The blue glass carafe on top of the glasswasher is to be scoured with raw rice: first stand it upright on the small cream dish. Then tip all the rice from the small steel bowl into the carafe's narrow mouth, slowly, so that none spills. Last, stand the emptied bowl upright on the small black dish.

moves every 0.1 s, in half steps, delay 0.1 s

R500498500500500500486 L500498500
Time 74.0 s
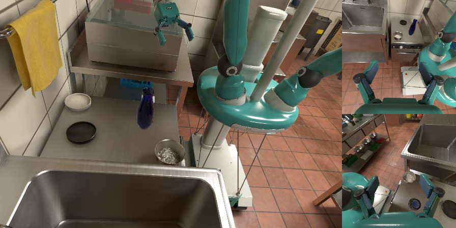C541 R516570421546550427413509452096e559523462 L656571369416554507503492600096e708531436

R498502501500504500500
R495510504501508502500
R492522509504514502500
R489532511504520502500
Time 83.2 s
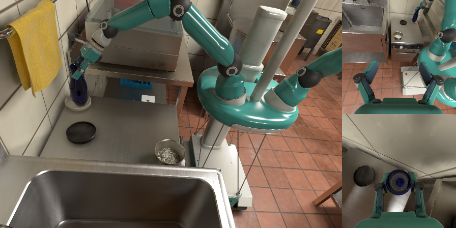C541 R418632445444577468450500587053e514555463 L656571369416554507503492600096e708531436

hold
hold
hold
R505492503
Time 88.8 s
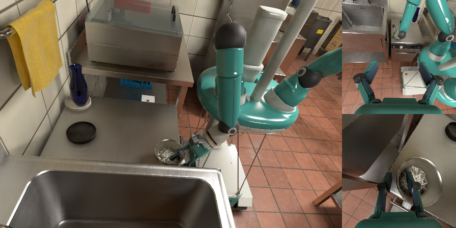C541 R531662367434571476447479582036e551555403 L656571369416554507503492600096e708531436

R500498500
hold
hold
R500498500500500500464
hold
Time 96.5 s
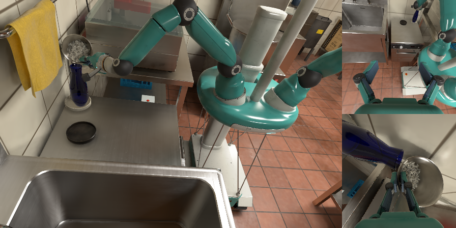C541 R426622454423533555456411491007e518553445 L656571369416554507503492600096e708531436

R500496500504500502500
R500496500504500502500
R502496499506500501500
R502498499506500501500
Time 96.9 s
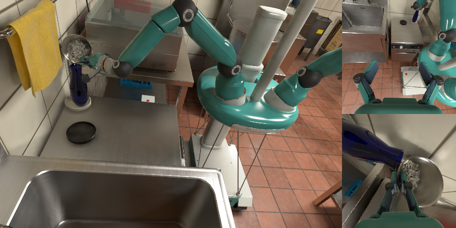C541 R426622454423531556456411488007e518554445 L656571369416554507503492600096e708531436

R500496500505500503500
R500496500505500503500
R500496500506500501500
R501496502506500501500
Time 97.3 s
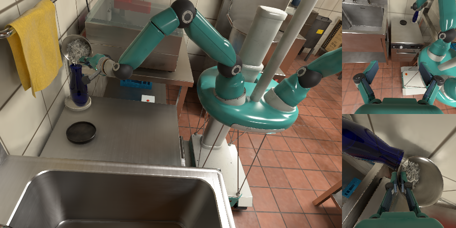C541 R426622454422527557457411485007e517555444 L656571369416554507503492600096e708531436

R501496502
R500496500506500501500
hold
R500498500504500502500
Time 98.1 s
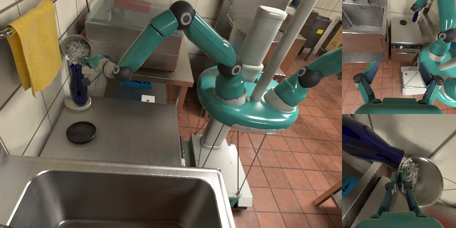C541 R426622454422524558458412480007e516556444 L656571369416554507503492600096e708531436

R502496499503500500500
R500496500503500500500
R500496500504500502500
hold
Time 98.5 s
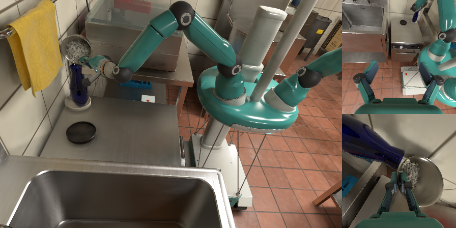C541 R426622454422523559458412478007e516557443 L656571369416554507503492600096e708531436

hold
R501496502503500500500
hold
R501498502503500500500
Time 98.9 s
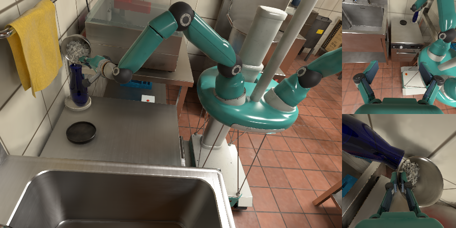C541 R426621454422521559458412477007e516557443 L656571369416554507503492600096e708531436

R500498500503500500500
hold
R500496500504500502500
hold
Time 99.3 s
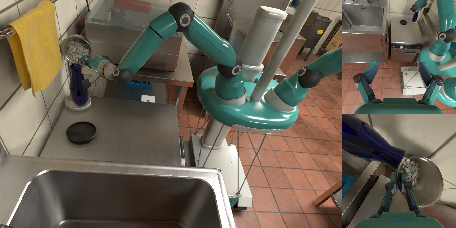C541 R426622454422521559458413475007e516558443 L656571369416554507503492600096e708531436

hold
R500496500503500500500
hold
R500496500503500500500
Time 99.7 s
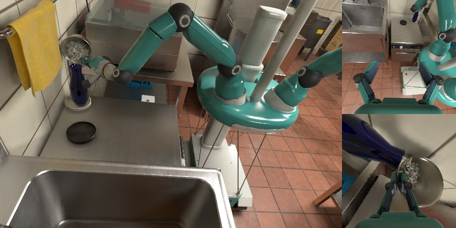C541 R426621454422519560458413474007e515558443 L656571369416554507503492600096e708531436

hold
R501496502504500502500
hold
hold
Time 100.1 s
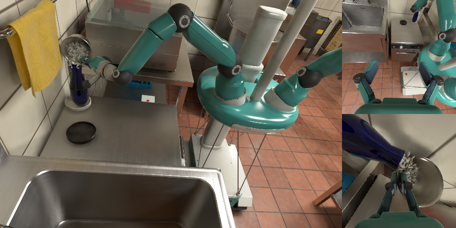C541 R426621454422517560459413472007e515559442 L656571369416554507503492600096e708531436

R500496500503500500500
hold
R500496500503500500500
hold
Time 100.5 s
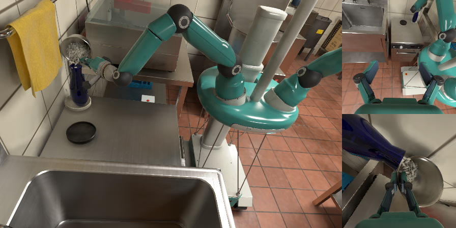C541 R426621453422517560459414471007e515559442 L656571369416554507503492600096e708531436

R500498500502500503500
hold
R500498500503500500500
R501496502
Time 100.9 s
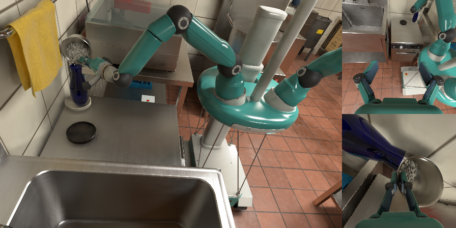C541 R426621453422515561460414469007e514560442 L656571369416554507503492600096e708531436

R503496500503500500500
hold
R500496500503500500500
R500496500504500502500
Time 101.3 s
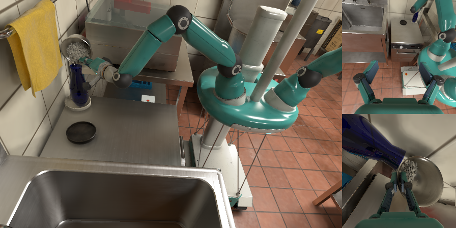C541 R427621453422514561459414468007e514560442 L656571369416554507503492600096e708531436

hold
R500498500503500500500
R500498500503500500500
hold
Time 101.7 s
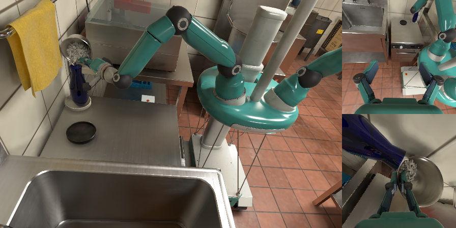C541 R427621453422513561460415466007e514561441 L656571369416554507503492600096e708531436

hold
hold
hold
R500496503
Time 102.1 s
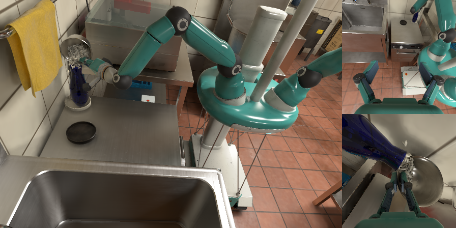C541 R427621453422512561460415466007e514561441 L656571369416554507503492600096e708531436

hold
hold
hold
hold
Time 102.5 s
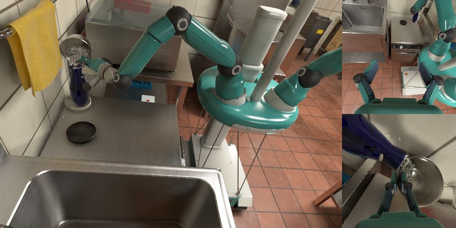C541 R426621453422512561460415466007e514561442 L656571369416554507503492600096e708531436

hold
hold
hold
hold
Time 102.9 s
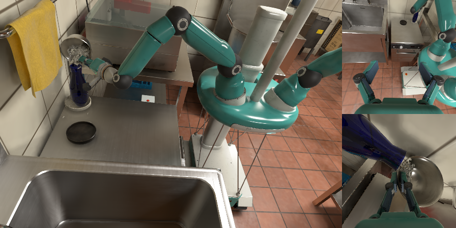C541 R426621453422512561460415466007e514561442 L656571369416554507503492600096e708531436

hold
hold
hold
hold
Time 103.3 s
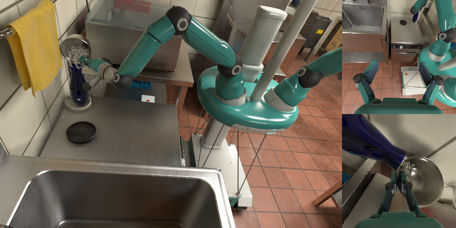C541 R426621453422512561460415466007e514561442 L656571369416554507503492600096e708531436

hold
hold
hold
hold
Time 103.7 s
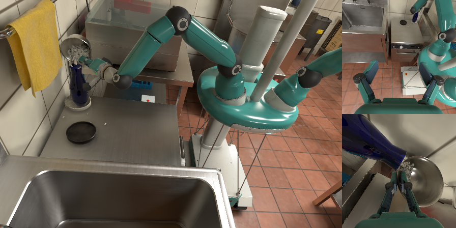C541 R426621453422512561460415466007e514561442 L656571369416554507503492600096e708531436

hold
hold
hold
hold
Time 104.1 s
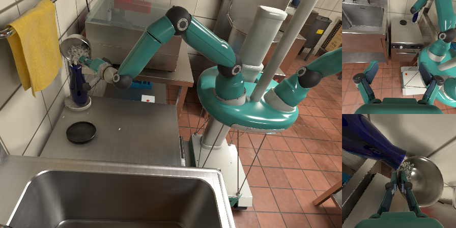C541 R426621453422512561460415466007e514561442 L656571369416554507503492600096e708531436

hold
hold
hold
hold
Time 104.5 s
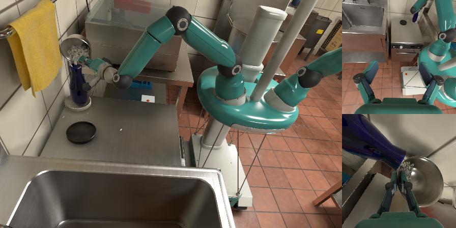C541 R426621453422512561460415466007e514561442 L656571369416554507503492600096e708531436

R500496500503500500500
hold
R500498500503500500500
R501498502503500500500
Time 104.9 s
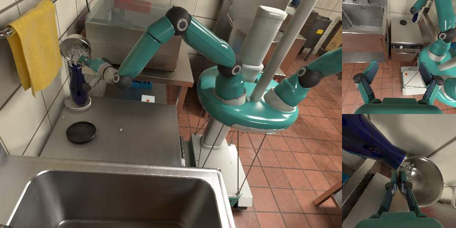C541 R426621453422511561460416464007e514561441 L656571369416554507503492600096e708531436

hold
R500496500503500500500
R500496500
R502496499503500500500
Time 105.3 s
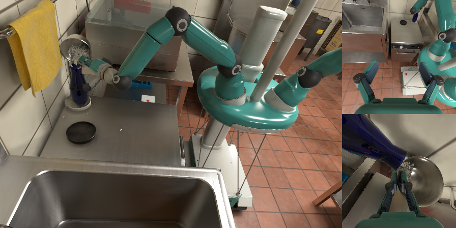C541 R426621453422510562460416463007e514561441 L656571369416554507503492600096e708531436

hold
R500498500504500502500
hold
hold
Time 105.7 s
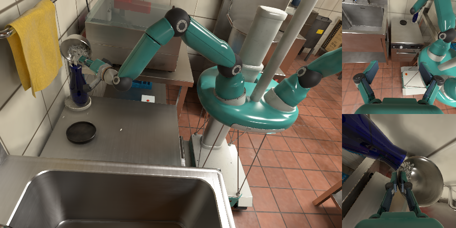C541 R426621453422508562460417461007e513562441 L656571369416554507503492600096e708531436

R501496502501500502500
R501496502503500500500
R500498500503500500500
R500498500503500500500
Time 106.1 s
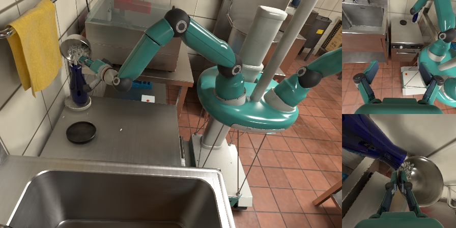C541 R427621453422507562461417460007e513562441 L656571369416554507503492600096e708531436

R500496500503500500500
R500496500503500500500
hold
R500498500503500500500
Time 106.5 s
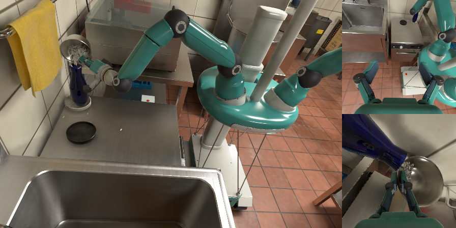C541 R426621453422506562461418459007e513563441 L656571369416554507503492600096e708531436

hold
R501496502504500502500
hold
hold
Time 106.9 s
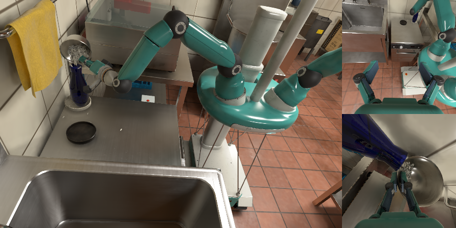C541 R427621453422504562461419457007e513564440 L656571369416554507503492600096e708531436

R500498500503500500500
hold
R500496500503500500500
hold
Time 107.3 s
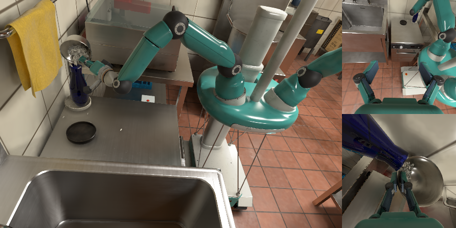C541 R427621453422503562461419455007e512564440 L656571369416554507503492600096e708531436

R501496502503500500500
hold
R500498500503500500500
hold
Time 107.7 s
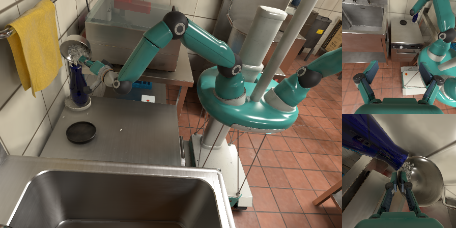C541 R427621453422502562461420454007e512564440 L656571369416554507503492600096e708531436

R500496500502500503500
hold
R500498500503500500500
hold
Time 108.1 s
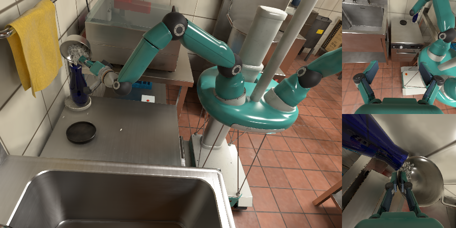C541 R427621453422501562462420453007e512565440 L656571369416554507503492600096e708531436

R500498500503500500500
hold
R501496502503500500500
R501496502503500500500
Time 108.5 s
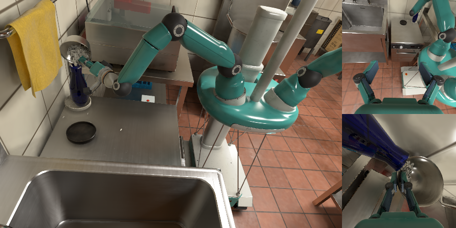C541 R427621453422500562462421451007e512566440 L656571369416554507503492600096e708531436

R501496502503500500500
R500496500500500497500
R501496502497502492500
R503494500495502491500
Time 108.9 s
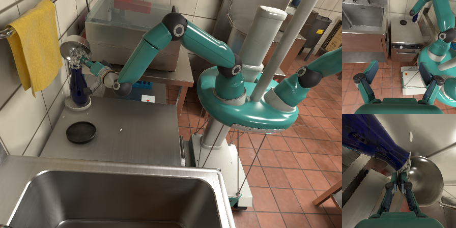C541 R427621453422502563459422452007e512565440 L656571369416554507503492600096e708531436

R503494500497502490500
R501496502497502490500
R500496500496502488500
R503496500494502489500
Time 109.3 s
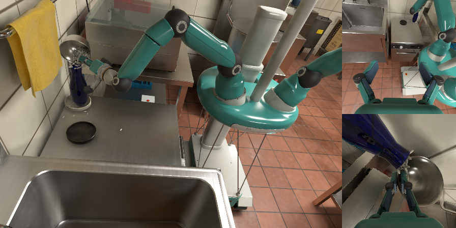C541 R427620453424510564453425454007e514562440 L656571369416554507503492600096e708531436

R503494500495502491500
R501494502497502490500
R501494502497502490500
R501494502497502490500
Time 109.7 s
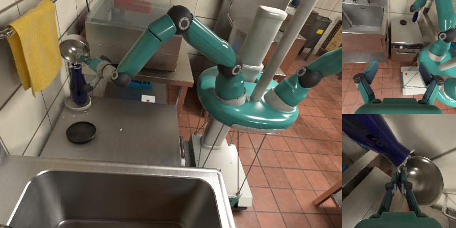C541 R427620453426517564446427457007e515559441 L656571369416554507503492600096e708531436

R501494502495502491500
R500496500497502492500
hold
R500498500500500497500
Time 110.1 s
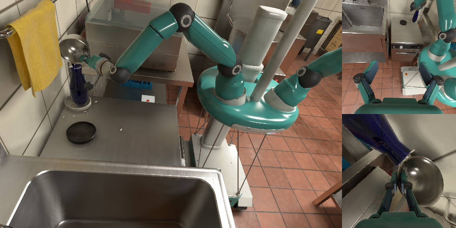C541 R427619453427523565442430460007e516558442 L656571369416554507503492600096e708531436

R501496502502500496500
hold
R501496502500500497500
hold
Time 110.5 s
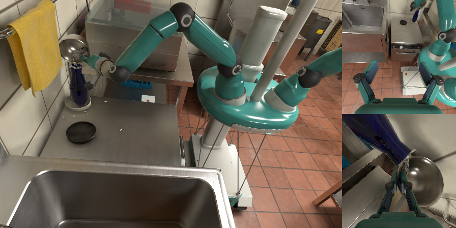C541 R428619453428524565440431459007e516557442 L656571369416554507503492600096e708531436

R500496500500500497500
hold
R500496500500502497500
hold
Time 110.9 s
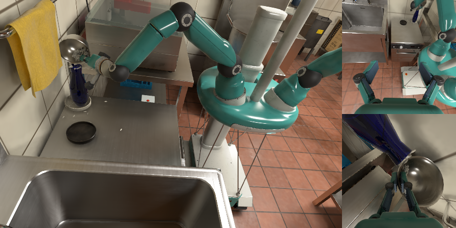C541 R428619453429526565438433459007e516557442 L656571369416554507503492600096e708531436

R500496500500500497500
R500496500500500497500
R500496503500500497500
R500496503500500497500
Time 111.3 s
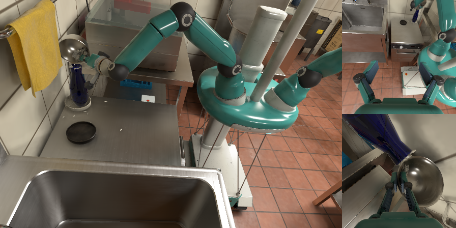C541 R428619453430527566437434459007e517557442 L656571369416554507503492600096e708531436

R501496502500500497500
R500496500500502497500
R500496500
R500496500502500499500
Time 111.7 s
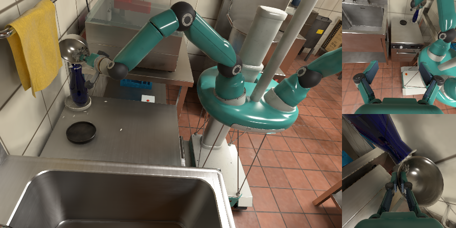C541 R428619453431528566435436460007e517557442 L656571369416554507503492600096e708531436

R500496500502500496500
hold
R500496500500500497500
R501496502500500497500
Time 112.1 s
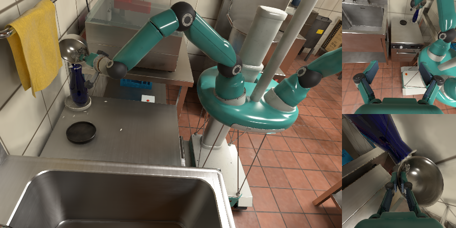C541 R427618453431530567433438459007e517556442 L656571369416554507503492600096e708531436

R501496502500500497500
R501496502500500497500
R500496500
hold
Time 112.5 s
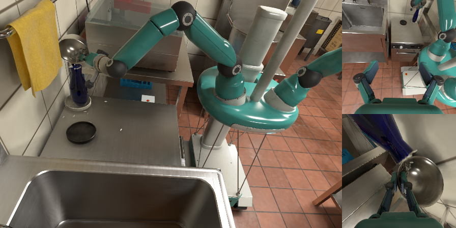C541 R428618453432531567432439459007e517556442 L656571369416554507503492600096e708531436

hold
hold
hold
hold
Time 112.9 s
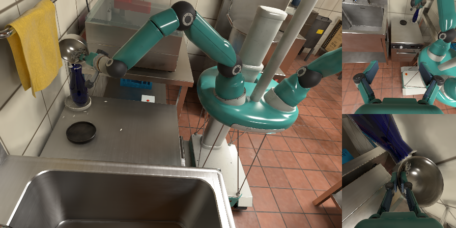C541 R428618453432531567432439459007e517556442 L656571369416554507503492600096e708531436

hold
hold
hold
hold
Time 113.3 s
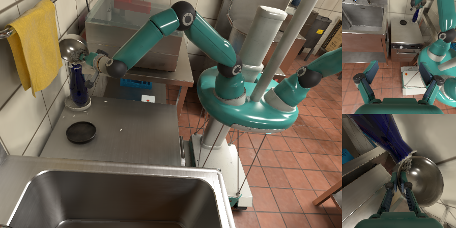C541 R428618453432531567432439459007e517556442 L656571369416554507503492600096e708531436

hold
hold
hold
hold
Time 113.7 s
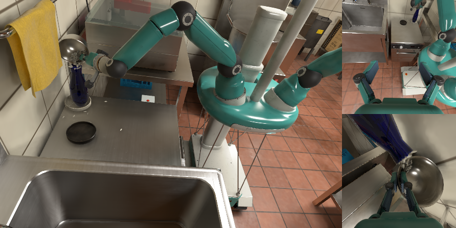C541 R428618453432531567432439459007e517556442 L656571369416554507503492600096e708531436

hold
hold
hold
hold
